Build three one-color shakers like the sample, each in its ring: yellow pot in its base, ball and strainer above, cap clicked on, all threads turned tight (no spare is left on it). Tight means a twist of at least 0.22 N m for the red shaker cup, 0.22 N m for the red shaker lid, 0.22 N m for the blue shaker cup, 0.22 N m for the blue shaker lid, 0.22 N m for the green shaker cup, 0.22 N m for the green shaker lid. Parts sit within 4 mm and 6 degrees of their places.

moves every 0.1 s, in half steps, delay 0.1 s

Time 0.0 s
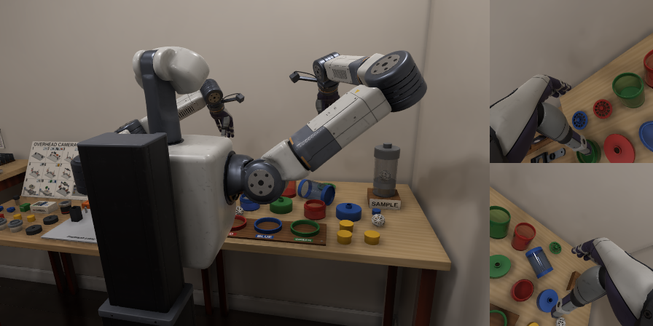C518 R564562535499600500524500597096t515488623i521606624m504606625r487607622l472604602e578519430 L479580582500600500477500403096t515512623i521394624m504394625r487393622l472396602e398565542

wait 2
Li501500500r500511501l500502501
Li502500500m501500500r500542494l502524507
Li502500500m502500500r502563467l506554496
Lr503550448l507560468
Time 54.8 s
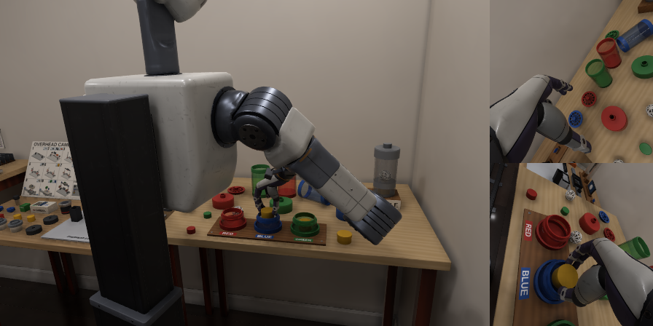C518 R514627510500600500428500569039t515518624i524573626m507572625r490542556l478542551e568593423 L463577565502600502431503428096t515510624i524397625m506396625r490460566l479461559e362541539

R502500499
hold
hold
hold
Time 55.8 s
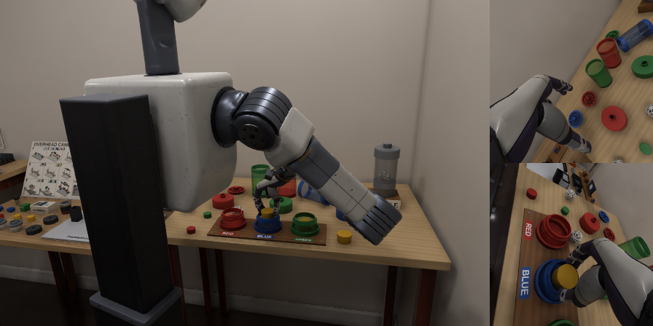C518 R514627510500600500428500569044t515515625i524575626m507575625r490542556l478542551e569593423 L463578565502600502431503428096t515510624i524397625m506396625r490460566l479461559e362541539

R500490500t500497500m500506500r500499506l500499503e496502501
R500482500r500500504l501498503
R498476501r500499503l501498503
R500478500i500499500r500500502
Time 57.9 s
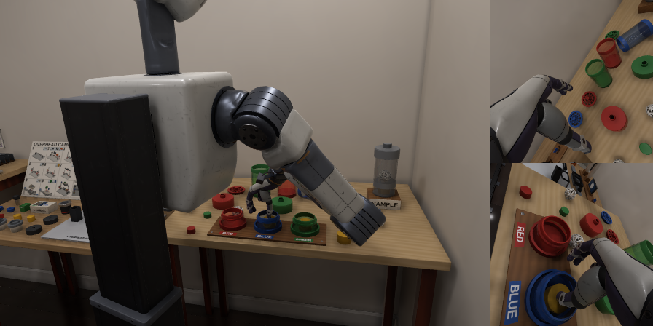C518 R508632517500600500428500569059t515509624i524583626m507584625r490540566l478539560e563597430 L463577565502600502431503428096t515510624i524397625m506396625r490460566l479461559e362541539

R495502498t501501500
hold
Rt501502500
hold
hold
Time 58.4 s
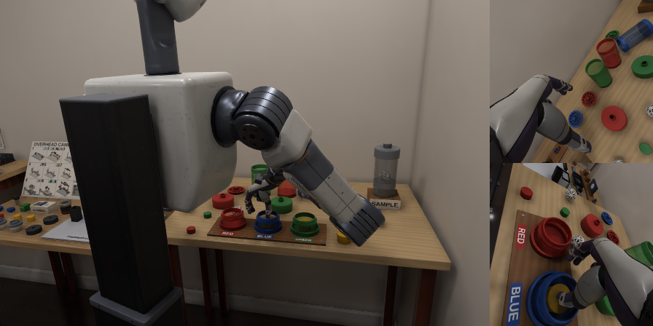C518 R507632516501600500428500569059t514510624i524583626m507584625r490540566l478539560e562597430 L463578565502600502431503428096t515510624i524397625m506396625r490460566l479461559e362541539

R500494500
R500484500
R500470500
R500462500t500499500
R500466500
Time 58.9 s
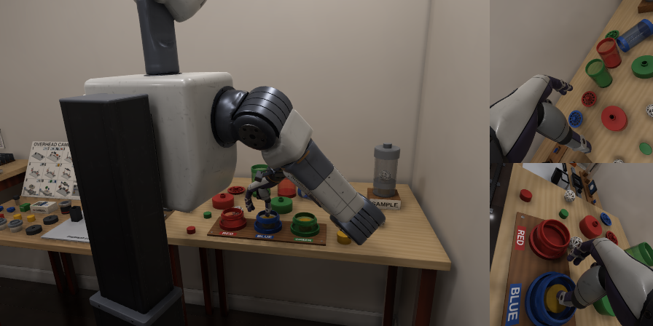C518 R507630516501600500428500569058t515511624i524583626m507584625r490540566l478539560e563597430 L463578565502600502431503428096t515510624i524397625m506396625r490460566l479461559e362541539

R500476500
R500486500
hold
hold
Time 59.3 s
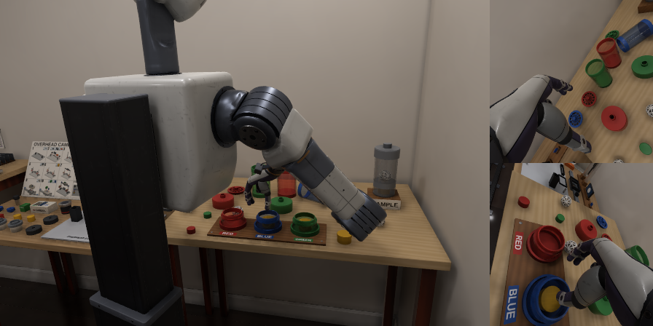C518 R507624516500600500428500569058t515510624i524583626m507584625r490540566l478539560e564595432 L463578565502600502431503428096t515510624i524397625m506396625r490460566l479461559e362541539

hold
R512500493500502500500t500498500i500502500m500502500
R531500486500506500500
R560498472500514500500
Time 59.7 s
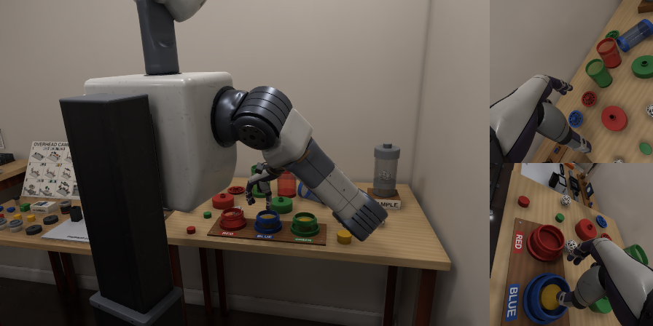C518 R509624516500600500429500570060t515509624i524584626m507585625r490540566l478539560e564595431 L463578565502600502431503428096t515510624i524397625m506396625r490460566l479461559e362541539

R584496461501520502500
R600494453501522502500
R607494450500524500500
R611494448499526498500
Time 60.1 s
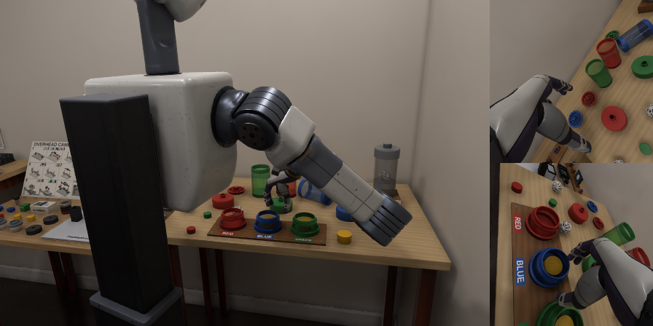C518 R526623508500600500439499579062t515508624i524585626m507585625r490540566l478539560e571590418 L463577565502600502431503428096t515510624i524397625m506396625r490460566l479461559e362541539

R609496449498526501500
R609496449498524501500
R609496449500524500500
R611494448500524500500
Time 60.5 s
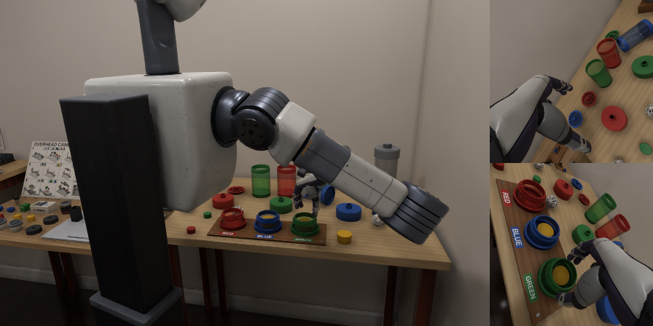C518 R548622497500600500454500589062t515508624i524585626m507585625r490540566l478539560e579579399 L463578565502600502431503428096t515510624i524397625m506396625r490460566l479461559e362541539

R605496451500524500500
R591504458499522498500
R575512466499518498500
R546516479500510500500
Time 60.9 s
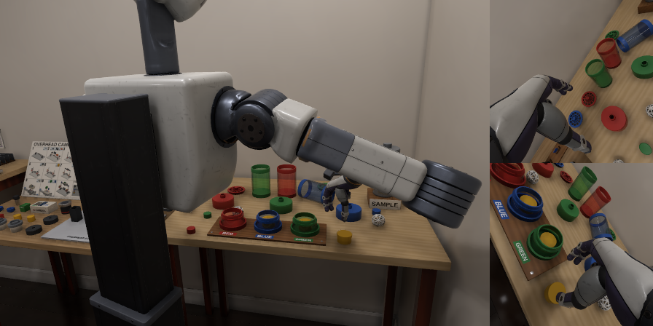C518 R568622488500600500469500595062t515508624i524585626m507585625r490540566l478539560e583563386 L463577565502600502431503428096t515510624i524397625m506396625r490460566l479461559e362541539

R524516491e497500491
R508512497500502500500
hold
hold
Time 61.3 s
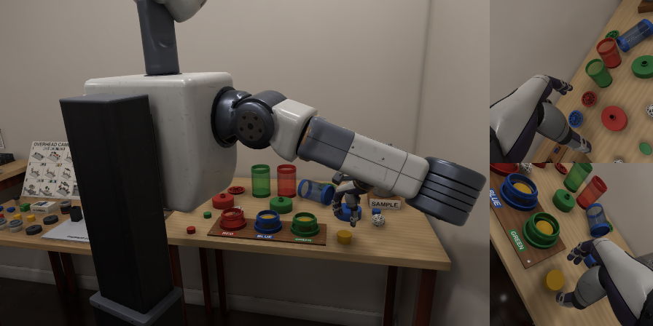C518 R573625486500600500472500596062t515508624i524585626m507585625r490540566l478539560e582561383 L463578565502600502431503428096t515510624i524397625m506396625r490460566l479461559e362541539

hold
R498514501
R500530500
R500550500
R501560502
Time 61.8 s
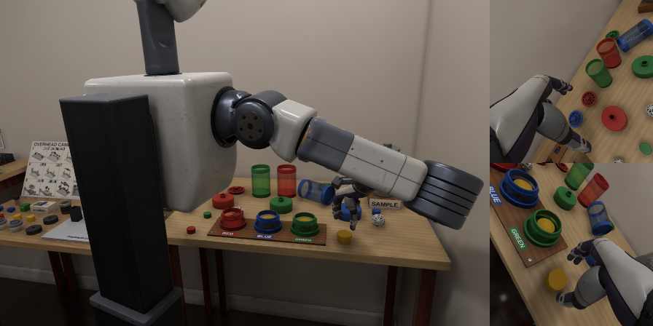C518 R573628486500600500472500596062t515508624i524585626m507585625r490540566l478539560e582563383 L463578565502600502431503428096t515510624i524397625m506396625r490460566l479461559e362541539

R500554500
R500538500
R500518500
hold
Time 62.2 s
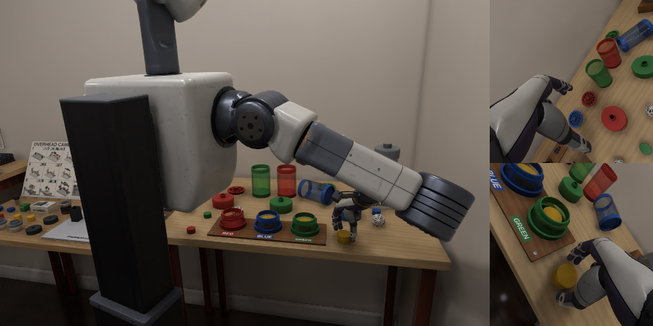C518 R573638486500600500472500596062t515508624i524585626m507585625r490540566l478539560e580569384 L463578565502600502431503428096t515510624i524397625m506396625r490460566l479461559e362541539

R500500500
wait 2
Rt500505500i500496500m500495500
hold
Rt500505500i500496500m500495500
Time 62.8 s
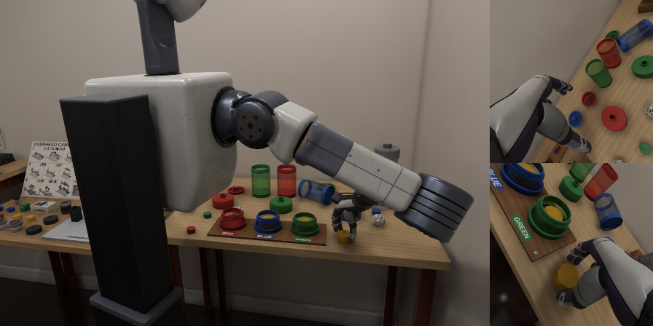C518 R573638486500600500472500596057t515511624i524583626m507583625r490540566l478539560e579569384 L463578565502600502431503428096t515510624i524397625m506396625r490460566l479461559e362541539

Rt500504500i500495500m500495500
Rt500504500i500495500m500495500
Rt500504500i500494500m500495500
Rt500504500i500494500m500495500
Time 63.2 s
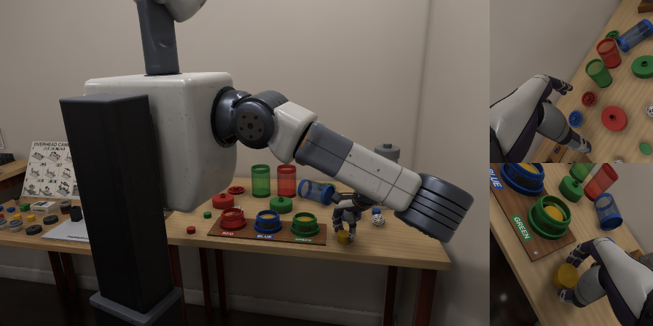C518 R573638486500600500472500596046t515516624i524577626m507577625r490540566l478539560e579569384 L463578565502600502431503428096t515510624i524397625m506396625r490460566l479461559e362541539

Rt500504500i500494500m500495500
Rt500499500i500499500m500495500
Rt500505499i499497499m500499499
Rt501511499i499495499m500497499r500501498l501500498
Rt501516497i499494498m500496498r500500497
